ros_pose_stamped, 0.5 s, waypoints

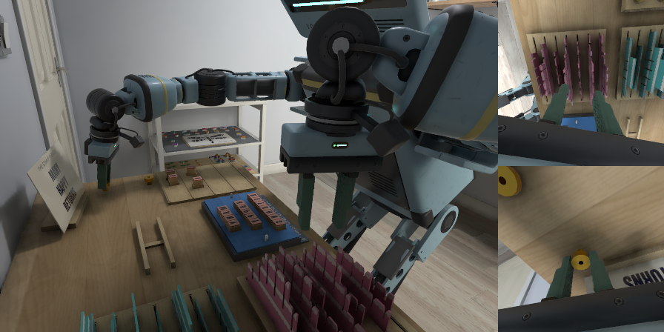R 734 -265 29, 15 -6 -99, 34 94 -1, 25. L 501 322 183, 0 1 -100, 94 -34 0, 36. Base. Camera 752 587 398, -44 -82 -38, -89 46 3
right_pose: {position: {x: 0.7338, y: -0.2654, z: 0.0287}, orientation: {x: 0.172, y: 0.982, z: -0.018, w: 0.080}}
right_gripper: {position: 0.0245}
left_pose: {position: {x: 0.5011, y: 0.3217, z: 0.1833}, orientation: {x: -0.819, y: -0.573, z: -0.005, w: 0.003}}
left_gripper: {position: 0.0357}
base: {forward: 0.0000, left: 0.0000, turn_left: 0.000}

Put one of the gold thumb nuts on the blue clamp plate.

right_pose: {position: {x: 0.6882, y: -0.1971, z: 0.0757}, orientation: {x: 0.212, y: 0.974, z: -0.021, w: 0.082}}
right_gripper: {position: 0.0143}
left_pose: {position: {x: 0.5007, y: 0.3219, z: 0.1834}, orientation: {x: -0.819, y: -0.573, z: -0.005, w: 0.003}}
base: {forward: -0.0001, left: -0.0002, turn_left: 0.000}
